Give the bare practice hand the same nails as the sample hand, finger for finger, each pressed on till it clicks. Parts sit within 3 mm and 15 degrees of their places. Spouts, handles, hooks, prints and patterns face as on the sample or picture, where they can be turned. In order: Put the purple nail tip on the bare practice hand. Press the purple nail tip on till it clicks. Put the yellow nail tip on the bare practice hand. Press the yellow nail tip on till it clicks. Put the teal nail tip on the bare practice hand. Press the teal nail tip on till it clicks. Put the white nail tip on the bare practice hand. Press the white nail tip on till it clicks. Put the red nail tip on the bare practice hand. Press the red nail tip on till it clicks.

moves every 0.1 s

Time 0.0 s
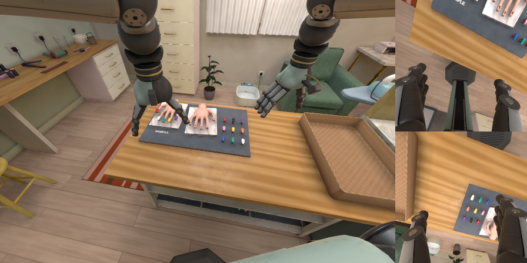C545 R573580359500600500402500481126t500425645i523574647m500574647r477574647e605496291 L473576335500600500598500520126t500576645i523426647m500426647r477426647e420492281

R499499499 L499499499
Ri500503499r500503499
Ri500511495r500511495
Ri500520489r500520489 L499500498
Ri500519489r500519489
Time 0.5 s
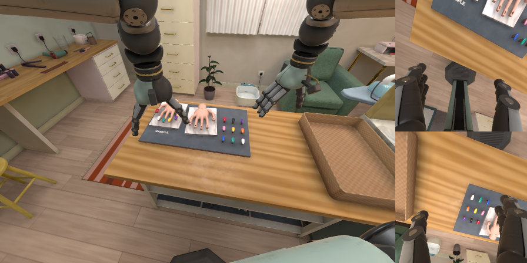C545 R573580359500600499402500481126t500425645i523584642m500574647r477584642e605496291 L473576335500600500598500520126t500576645i523426647m500426647r477426647e420492281

Ri500516489r500516489
Ri500511491r500511491
Ri500507494r500507494
hold
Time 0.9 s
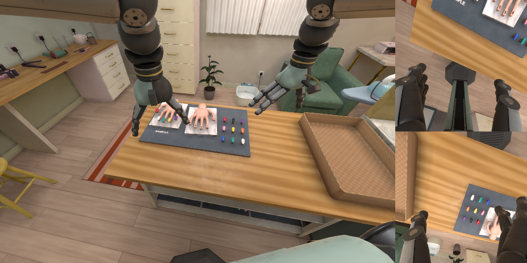C545 R573580359500600499402500481126t500424645i523601630m500574647r477601630e605496291 L473576335500600500598500520126t500576645i523426647m500426647r477426647e420492281

hold
Re495496500
R499499498e490490496
Re486486495
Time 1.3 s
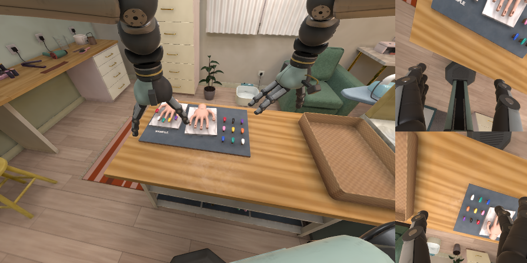C545 R573580359500600500402500481126t500424645i523602629m500574647r477602629e603494290 L473576335500600500598500520126t500576645i523426647m500426647r477426647e420492281

Re485485495
Rt500502500m500498500e488487495
R501498499502500502500t500505500m500495500 L499501501502501500500
R504497499505499505500t500508500m500492500 L499504505504502501500
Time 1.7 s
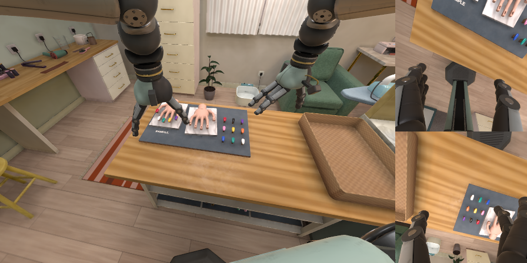C545 R574580359499600500402499481126t500427645i523602629m500571647r477602629e601490287 L473577336500600501598500520126t500576645i523426647m500426647r477426647e420492281

R507496499508498509500t500510500m500490500e535517484 L499507510508503502500
R509495498510498513500t500510500m500490500 L498510513511505502500
R510495499512498514500t500509499m500490499 L497512516512506502500
R509495499512498514500t500507499m500490499 L496513519513506503500
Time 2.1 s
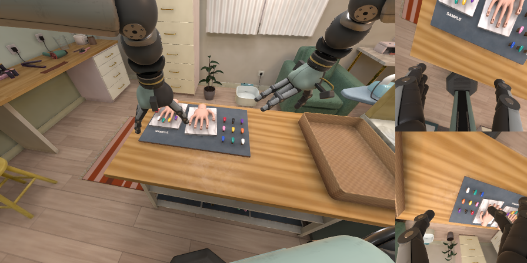C545 R577578360482597515404485477102t500439645i523602629m500558647r477602629e618499277 L472581342497599515599501513126t500576645i523426647m500426647r477426647e419493281

R508495500512498515500t500506500m500489500 L496514520514506503500
R509495500513498515500t500506500m500489500 L496514520515507503500
R510495499512498514500t500507500m500489500 L496514519514507503500
R509496499511498513500t500508500m500489500 L496513517513506503500
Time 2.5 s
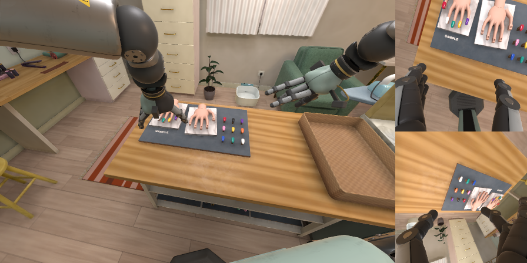C545 R581576360460586531410469470082t500445645i523602629m500545646r477602629e635519266 L470587352495593536600504503126t500576645i523426647m500426647r477426647e418496283

R506498500508499510500t500509500m500489500 L497510513511504502500
R502499501505500506500t500509500m500488500 L498507509507503501500
R503499500504500504500t500509500m500488500 L497505507506503501500
R504499500504501504500t500509500m500488500 L497505506506503501500
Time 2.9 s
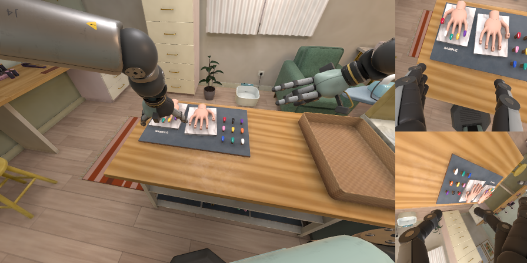C545 R582576361450578538414462465059t500455645i523602629m500531647r477602629e641536264 L470591357495588547600507498126t500576645i523426647m500426647r477426647e417498285

R502499501503500504500t500509500m500488500e505531505 L498505507506503501500
R497504507501501502500t500509500m500495500e498544527 L499506509507503501500
R494512514497503500500t500510500m500495500e492548541 L498509512508504501500
R492516516495504498500t500512500m500497500e489532538 L497511513509504502500
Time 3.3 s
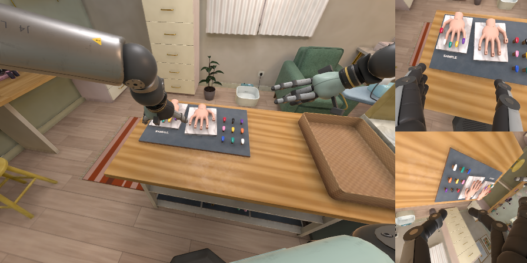C545 R582579366448575540415459467039t500465645i523602629m500521647r477602629e640553273 L469594362496583556599509494126t500576645i523426647m500426647r477426647e416500287

R491511515496504497500t500512500m500497500e489509529 L497508510508503502500e501505504
R492508512496504497500t500509500m500499500e491498521 L497504506506502501500e502504503
R494507509496503497500t500506498i500499501m500490497r500499501e492494518 L498502504505502501500e500502502
R494508510496503497500t500502499i500501500m500499500r500501500e492493518 L499504504505502501500e502502503
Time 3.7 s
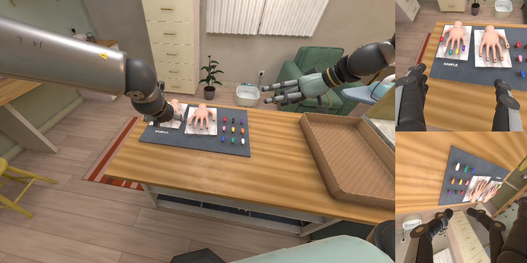C545 R579583371453580537412460474024t500476645i523602629m500517646r477602629e637554282 L468597366496577564599512491126t500576645i523426647m500426647r477426647e417501288

R494509512496503497500t500504500e491493518 L499505505504502501500e500506505
R494509512495503497500t500506499i500499501m500495499r500499501e491492518 L498505506504502501500
R489515518493505495500t500501500i500499500m500502500r500499500e484489527 L497507510507503501500
R485522527490507493500t500501500i500500499r500500499e473483540 L497510514511505502500
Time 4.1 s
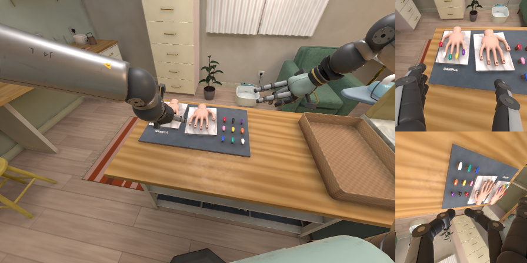C545 R576589378459585532409463482016t500480644i523601630m500514645r477601630e632550291 L468599370497571570598515489126t500576645i523426647m500426647r477426647e416504290

R483528534487509491500i500501499m500505501r500501499e463480549 L496513518513506502500e489525513
R482531538486510490500i500501500r500501500e452478553 L496515520514507502500e482534515
R482531537487509490500e444480552 L495515520513507503500e481535513
R483529533488508491500e437484547 L496513518513506503500e483533509
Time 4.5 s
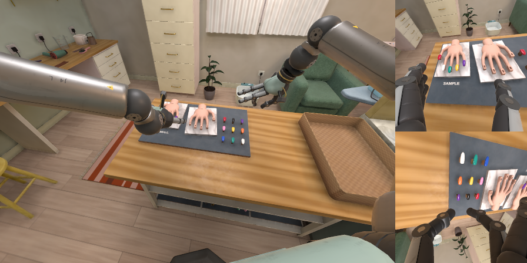C545 R570602394475595518403474501021t500480644i523603629m500518646r477603629e612541312 L467606379502557582596522483126t500576645i523426647m500426647r477426647e411516294

R486527528489508492500e430488542 L497511515512505502500e485530507
R489522521492507494500e436494533 L498511510509504501500e489524505
R492519516494505495500e441500525 L498510507507503501500e493518504
R494519512494504496500e437507522 L498510505505502501500
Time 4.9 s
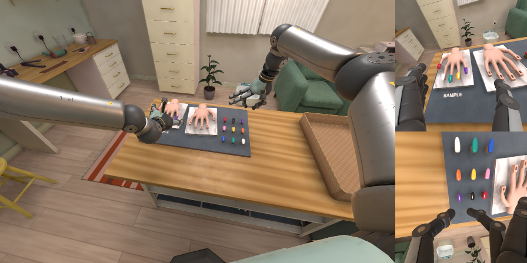C545 R565612404485599507402485514021t500480644i523602629m500519646r477602629e587537326 L466611385505545589594528480126t500576645i523426647m500426647r477426647e406526296

R494521511496503496500e434518519 L499513505505502501500
R494528509498502497500e451524512 L499519504504502500500
R496532505499502498500e474522506 L499521503
R499526500e492516503 L500516500501501500500
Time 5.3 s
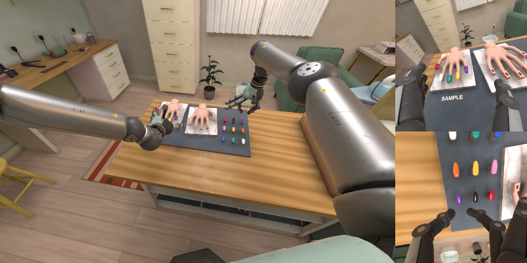C545 R563624409490599502402490518021t500480644i523602630m500519646r477602630e567544331 L466619387507541591593529480126t500576645i523426647m500426647r477426647e409531299

R500516497500500500500e499509502 L501509499
R501506496e498505501 L500503498
hold
hold
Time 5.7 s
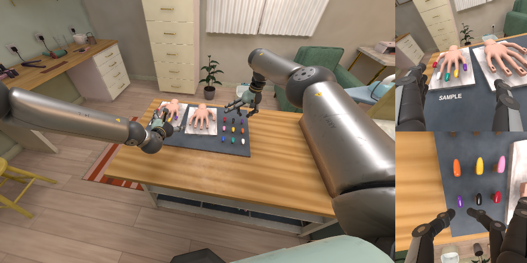C545 R563629409490599502402490518021t500480644i523602630m500519646r477602630e567546332 L465621387507540591593530479126t500576645i523426647m500426647r477426647e409532300

hold
hold
hold
L500499498
L500498498
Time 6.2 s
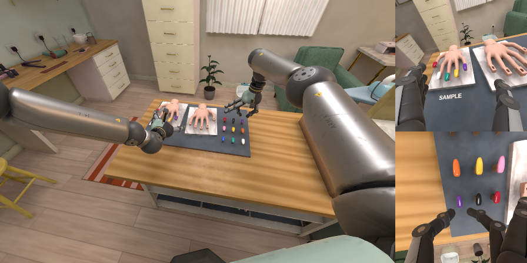C545 R563629409490599502402490518021t500480644i523602630m500519646r477602630e567546332 L466621387508540591593530479126t500576645i523426647m500426647r477426647e409532300

hold
hold
hold
R499504496
R498510496
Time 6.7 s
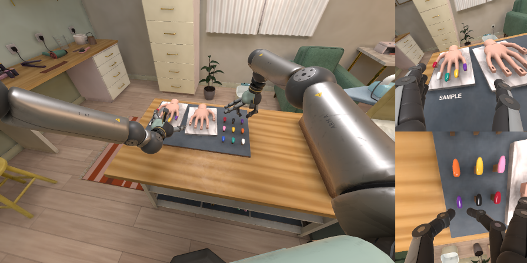C545 R563630409490599502402490518021t500480644i523602630m500519646r477602630e568547332 L466621387508540591593530479126t500576645i523426647m500426647r477426647e409532300

R499514496
R499514496t500501500m500499500
R499513496t500504500m500496500
R499509497
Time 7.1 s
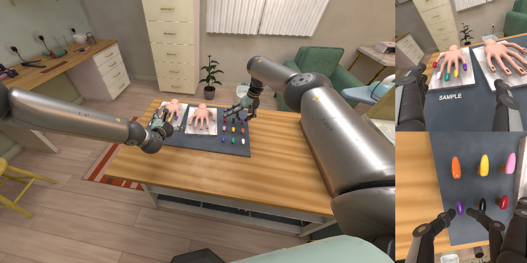C545 R563636409490599502402490518017t500481644i523602630m500517646r477602630e568550332 L466621387508540591593530479126t500576645i523426647m500426647r477426647e409532300

R500505497t500504500m500496500 L499499498
R500502496t500504500m500496500
Rt500502500m500496499
Rt500505498i500496503m500491496r500496503
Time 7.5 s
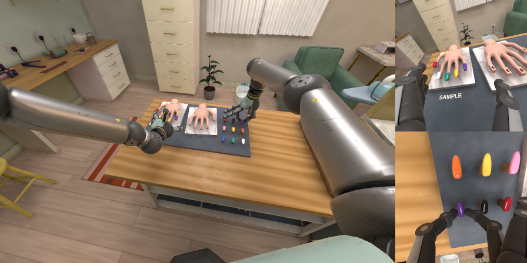C545 R563637409490599502402490518011t500484645i523602630m500513646r477602630e568551332 L465621387508540591593530479126t500576645i523426647m500426647r477426647e409532300

Rt500505498i500493506m500491496r500492506
Rt500506498i500494505m500492497r500494505
Ri500494505r500494505
Ri500494505r500493505
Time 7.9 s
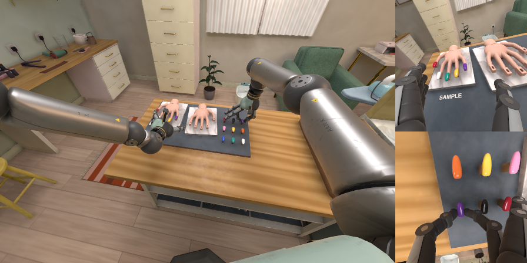C545 R563637409490599502402490518009t500485644i523595636m500512646r477594636e568551332 L465621387508540591593530479126t500576645i523426647m500426647r477426647e409532300

R499497497i500494504
R499494497r500494504
R499490496i500496502r500494504
R499485496i500495503r500494503
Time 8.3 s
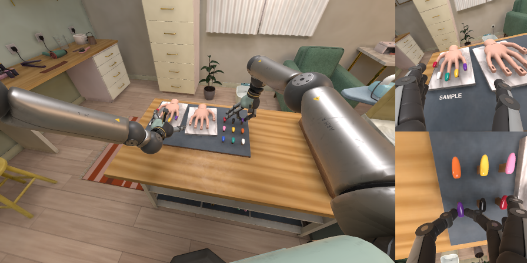C545 R563635409490599502402490518009t500485644i523588640m500512646r477586642e568550332 L465621387508540591593530479126t500576645i523426647m500426647r477426647e409532300

R494480496i500494503r500497501
R485477495i500494503r500498501
R473480493500499500500r500496502
R460485492500498500500i500496502
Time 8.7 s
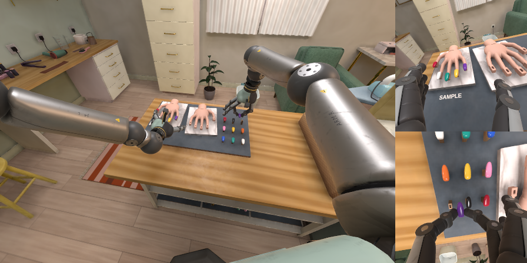C545 R554626408490599502402489517009t500485644i523582643m500512646r477582644e568544332 L465621387508540591593530479126t500576645i523426647m500426647r477426647e409532300

R451491491500498500500
R447496491500498500500i500496502r500498501
R448499492500498500500e471499501
R447500491500497500500e468498500 L500499499
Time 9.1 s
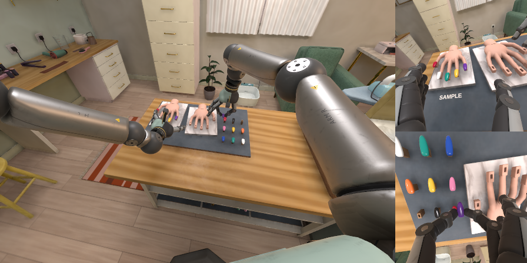C545 R532625405490599501401490514009t500485644i523578645m500512646r477579645e559542332 L465621387508540591593530479126t500576645i523426647m500426647r477426647e409532300

R449498491500497500500
R449499492
R449500492500498501500 L500499500
R449500491500497500500 L500499502500499500500
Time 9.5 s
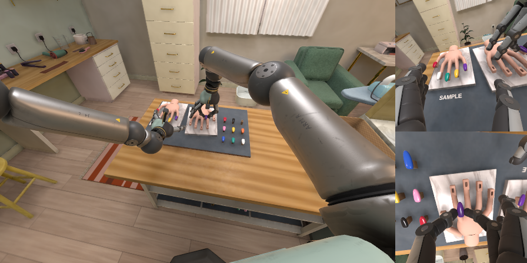C545 R509625403490599501401490510009t500485644i523578645m500512646r477579645e543543331 L466621387507540591593530480126t500576645i523426647m500426647r477426647e409532300

R452502492 L501499504
R458505492501499500500 L501499505500499500500
R468506493501499501500 L502498505
R481507495 L502498504500499500500
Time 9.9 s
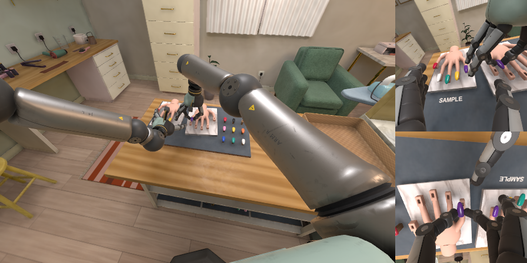C545 R493628401490599501401490508009t500485644i523578645m500512646r477579645e526548326 L466621390506540591594529481126t500576645i523426647m500426647r477426647e411533301

R492505496 L502499503
R498501497500500500500
hold
hold
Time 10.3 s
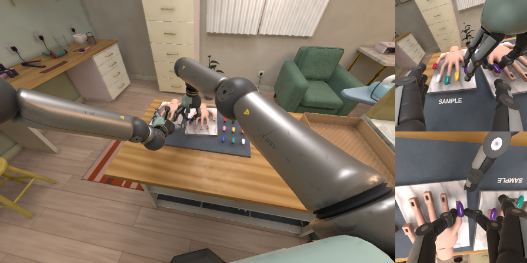C545 R491629401490599501401490508009t500485644i523578645m500512646r477579645e524550325 L466621390506540591594529481126t500576645i523426647m500426647r477426647e411534301

hold
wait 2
R503499495
hold
hold
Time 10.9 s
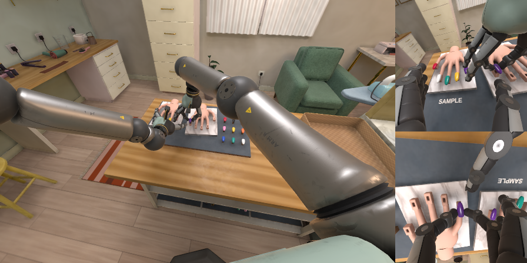C545 R491629400490599501401490508009t500485644i523578645m500512646r477579645e525549326 L466621390506540591594530481126t500576645i523426647m500426647r477426647e411534301

R502499496
hold
hold
R501501497499500500500m500493498r500499500 L505499509
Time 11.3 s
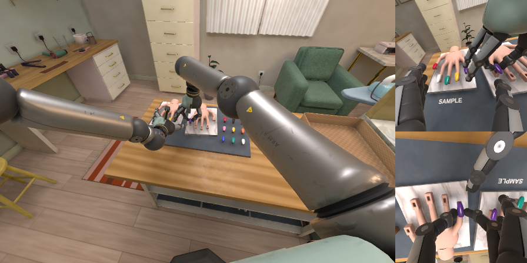C545 R491629400490599501401490508009t500485644i523578645m500512646r477579645e525549326 L466621390506540591594530481126t500576645i523426647m500426647r477426647e411534301

R502503497499501500500 L510499519
R502505497 L513500524
R502504497e502502502 L512501522
R501503497e504499501 L509502516
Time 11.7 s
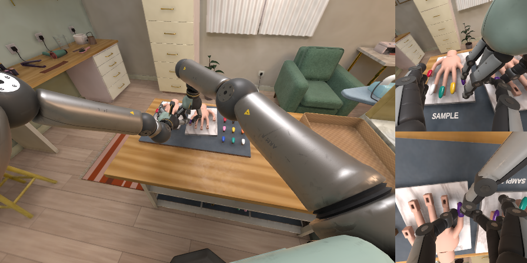C545 R491631400490599500401490509009t500486644i523578645m500512646r477578645e525550326 L471622400506540591594530481126t500576645i523426647m500426647r477426647e417537304

R501501497500500500500e503499500 L505503509
R501500496e500501501 L502504504
R501500496e500502500 L500506500
L499509499
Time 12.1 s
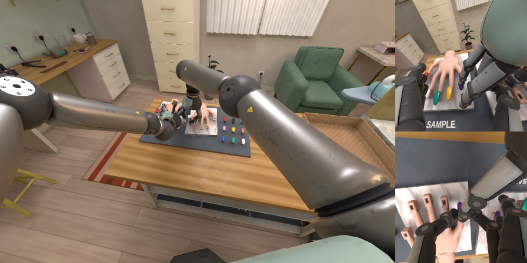C545 R491631400490600500401490509009t500486644i523578645m500513646r477578645e526549326 L472624403506540591594529481126t500576645i523426647m500426647r477426647e419540305

R501501497 L499511498
L498514497
R501501497 L497517496
Rt500505498m500491497 L497521496
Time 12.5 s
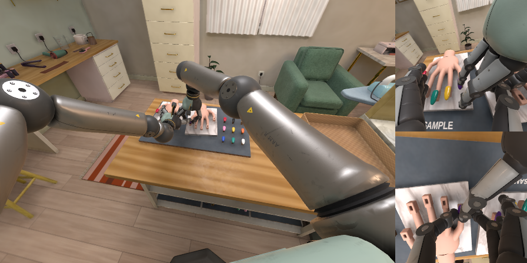C545 R492632401490600500401490509009t500486644i523578645m500513647r477578645e526550327 L472625404507539592595526482126t500574646i523426647m500426647r477426647e419541306

R501501497 L497524496t500502499
L496528496t500503499
R500502498 L496531496
R500502498m500489496 L496533495
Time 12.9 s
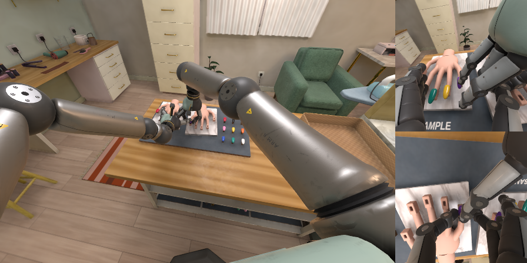C545 R492632401490600501401490509009t500487644i523578645m500514647r477578645e526551328 L471627405509537592596520482126t500574646i523426647m500426647r477426647e418543307

L497534495t500503499
L497534495
Lt500504498
hold
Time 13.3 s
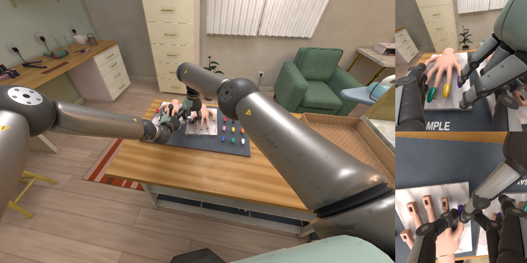C545 R492633401490600500401490509009t500486644i523578645m500513647r477578645e526551328 L471628405510537592597517482126t500576645i523426647m500426647r477426647e418545307

Rt500504499i500501499m500493497r500501500
Rt500503499i500504498r500503499 L498528493
Ri500506497m500494497r500505498 L498531493t500501500
Ri500506497r500506497 L498534493
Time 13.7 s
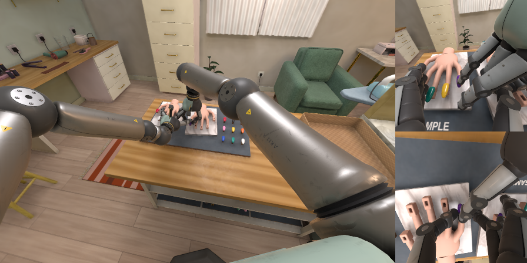C545 R492633401490600500401490509009t500486644i523581644m500513647r477580644e526551328 L471629405510537592597517483126t500577644i523426647m500426647r477426647e418545307

Ri500505497r500506497 L498534493t500500501
Ri500504498m500493497
Rt500504499m500492497
Ri500501500r500501499 Lt500500499
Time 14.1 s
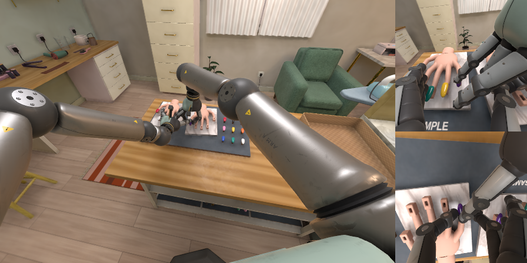C545 R492633401490600500401490509010t500486644i523586641m500514647r477586641e525551328 L471629405511536593597516483126t500576646i523426647m500426647r477426647e418545307

Rt500503499i500499500m500494498 L497531494
Rt500501499i500499500m500498499 L498520495
Rt500499500m500501500r500500501 L500508495t500500499
L501500495
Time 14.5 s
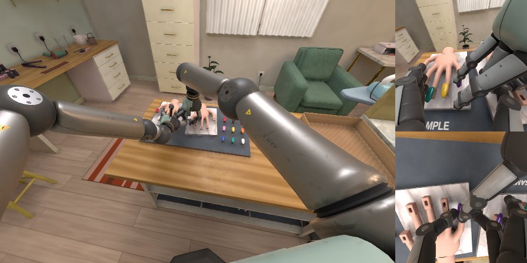C545 R491633401490600500401490509011t500485644i523585641m500514647r477587641e525551327 L471628404509539592597519482126t500576644i523426647m500426647r477426647e418544306

R501497499t500499500m500501500r500499501 L501494496
R501496498t500498500m500501500r500499500 L501489495t500499500
R501494497t500499500r500499500 L499485491
R502490496t500496500m500504500r500499500 L495486480
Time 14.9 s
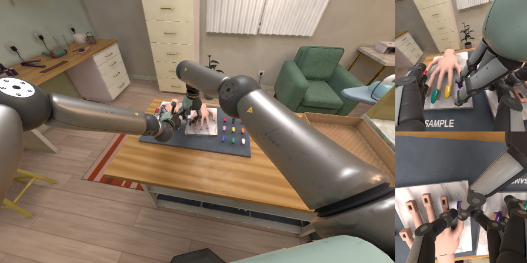C545 R491631400490599500401490509014t500484644i523586641m500515648r477583644e526549326 L471624402506540591594528481126t500576644i523426647m500426647r477426647e418539304

R506487495i500508496r500509494 L492491469t500500501
R518487494500501500500i500510493m500503499r500519487 L497495462
R531488493500502499500t500498500i500512491r500517488 L504497461e488498495
R544492491500502499500i500508493r500511492 L507498469
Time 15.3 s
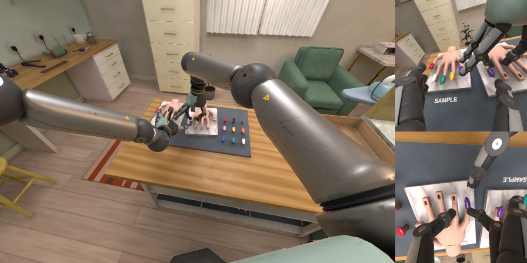C545 R499626399491600500401491510020t500481645i523594636m500519647r477594637e536542329 L470621387506540591594529481126t500576645i523426647m500426647r477426647e412534302

R552496490500502499500t500499500i500509492 L507499478
R556499490500503498500i500508493r500504497 L504499488
R555501489500503498500i500507494r500504496
R554500489500503498500i500504496r500504496
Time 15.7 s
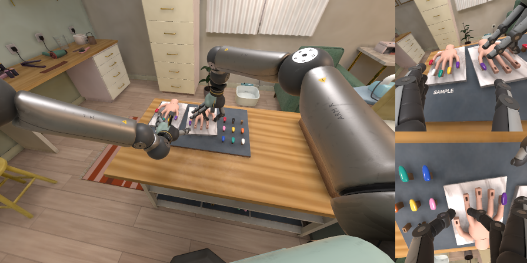C545 R521625396493600501401493514021t500480645i523600632m500519647r477598633e562536331 L471621381506540591594530481126t500576645i523426647m500426647r477426647e410535301

R554500490500503498500i500503497e541493494
R549505491500502498500i500501499r500507494
R543509491500502499500
R530510493r500504496
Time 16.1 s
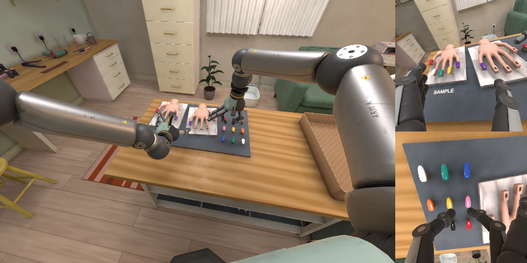C545 R543627392495600501402495518021t500480645i523603629m500519647r477602630e581535328 L472621381506540591594530481126t500576645i523426647m500426647r477426647e410535301

R518508496
R507505498499500499500r500501499
Rr500502498
hold
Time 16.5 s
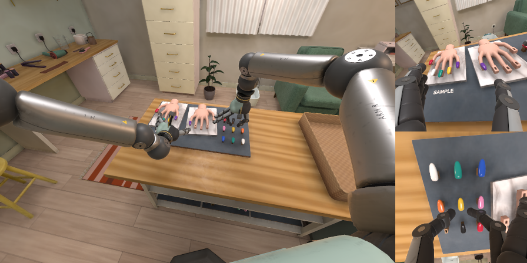C545 R548630392496600501402496518021t500480645i523603629m500519647r477600631e583536327 L471621381506540591594530481126t500576645i523426647m500426647r477426647e410535301

Rr500503497
Rr500504496
Rr500504496
R498499499r500503498
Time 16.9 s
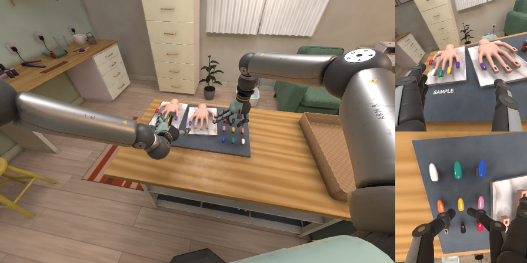C545 R548630392496600501402496518021t500480645i523603629m500519647r477600632e583536327 L471621381506540591594530481126t500576645i523426647m500426647r477426647e410535301

R497499500
hold
hold
Rr500501499
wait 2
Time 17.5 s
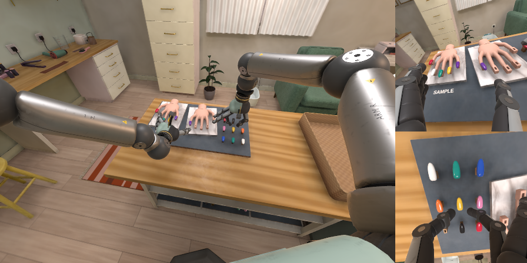C545 R547630392496600501402496518021t500480645i523603629m500519647r477602629e583536327 L472621381506540591594530481126t500576645i523426647m500426647r477426647e410535301

R500503499
R500508499
R500512499
R500512499501500500500t500501500m500498500
